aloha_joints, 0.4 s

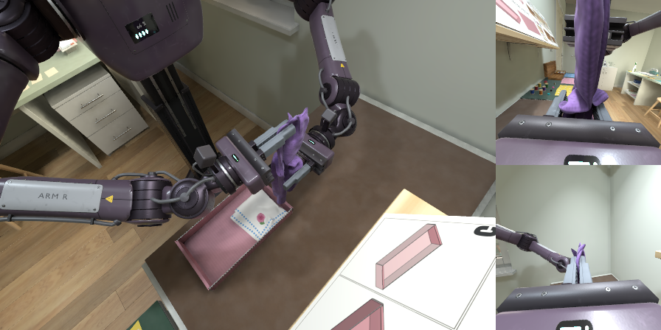R joints 65 52 -95 102 18 35 71, 511 12 406, 16 98 14, 99 -17 1, 4. L joints 51 39 -79 78 -15 52 46, 516 -19 276, -3 -100 0, -100 3 0, 45. Torso joints 825. Base. Camera 696 -196 736, -46 28 -84, 68 72 -14
[0.891, 0.674, -1.377, 1.356, -0.269, 0.906, 0.799, 0.41, 1.141, 0.913, -1.656, 1.777, 0.307, 0.604, 1.242, 0.03, 0.825, 0.000, 0.000, 0.000]

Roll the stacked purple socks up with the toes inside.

[0.900, 0.695, -1.355, 1.402, -0.282, 0.884, 0.819, 0.38, 1.141, 0.912, -1.656, 1.776, 0.306, 0.605, 1.242, 0.00, 0.825, 0.000, 0.000, 0.000]
